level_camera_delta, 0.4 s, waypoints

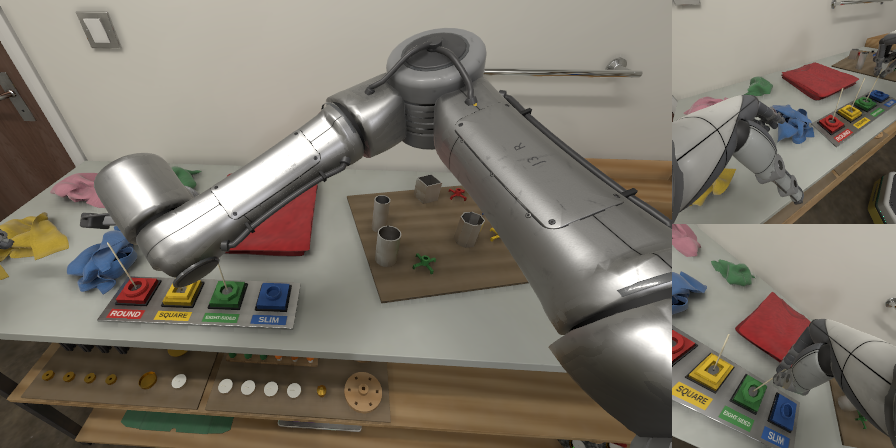R -216 395 400, 0 100 6, 4 -6 100, 0, tips 17 40 134, 18 56 136, 7 47 76, -11 43 68. L -621 390 354, 48 87 -15, -30 0 -95, 104, tips 9 10 133, 25 -112 135, 7 -113 135, -11 -113 131. Base. Head -15 40. Camera 537, 0 64 77, 100 0 0

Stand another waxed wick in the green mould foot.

R499501500t500499501i500500500m500500501r500500500 L500500500500500501500 B500500500
